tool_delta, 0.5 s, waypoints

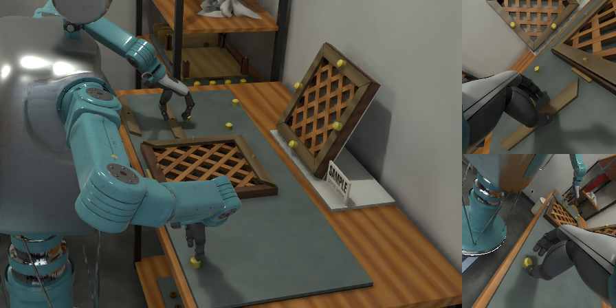R -6 907 1214, 0 100 0, -23 0 97, 32, tips 16 23 124, 24 70 125, 6 70 125. L -98 910 1872, 0 100 0, -95 0 -31, 41, tips 15 -19 124, 21 -74 126, 4 -75 125. Base. Camera 965, 4 48 88, 100 -8 0

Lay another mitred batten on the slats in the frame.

R500500500500500500501i500501500m500501500 L500501528500500500491t500495500i500506500m501505500 B500500500
